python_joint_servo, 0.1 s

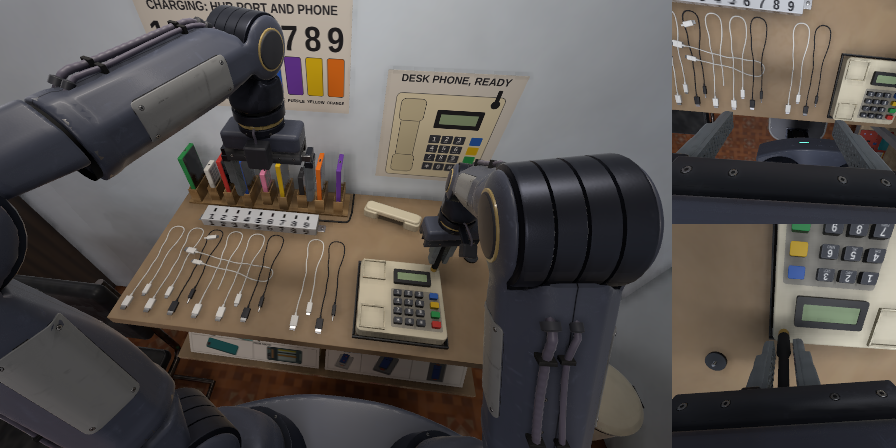R joints -46 42 -55 98 16 55 161, 473 -178 942, 0 0 -100, -16 99 0, 19. L joints -27 13 -3 81 -18 93 24, 417 157 1167, 0 0 -100, 0 -100 0, 110. Torso joints 500. Base. Camera 50 10 1512, 66 8 -75, 12 -99 0
right.servo_j([-0.799, 0.728, -0.952, 1.711, 0.274, 0.961, 2.817])
right.gripper.move(0.019)
left.servo_j([-0.466, 0.234, -0.059, 1.417, -0.307, 1.631, 0.411])
left.gripper.move(0.110)
torso.move(0.500)
base.move(0.000, 0.000, 0.000)

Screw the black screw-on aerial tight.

right.servo_j([-0.797, 0.732, -0.951, 1.714, 0.277, 0.957, 2.820])
right.gripper.move(0.035)
left.servo_j([-0.466, 0.235, -0.059, 1.417, -0.307, 1.632, 0.411])
